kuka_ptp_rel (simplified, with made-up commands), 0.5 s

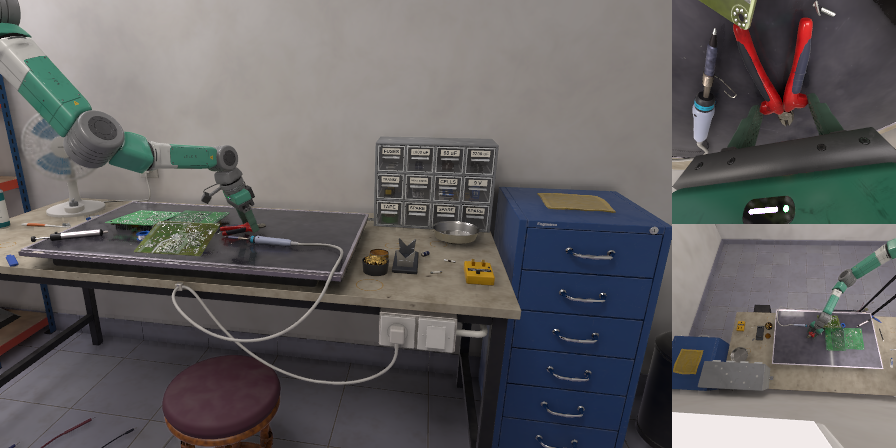R joints 94 37 -80 71 29 -62 -156, 370 -429 802, 24 -24 -94, 71 70 0, 64. Torso joints 306. Base. Camera -876 -989 1236, 93 22 -31, 23 -97 0

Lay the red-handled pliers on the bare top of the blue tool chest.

PTP_REL {A1 -3.93, A2 4.55, A3 4.64, A4 5.75, A5 0.35, A6 -9.93, A7 8.96}
GRIP(54.3)
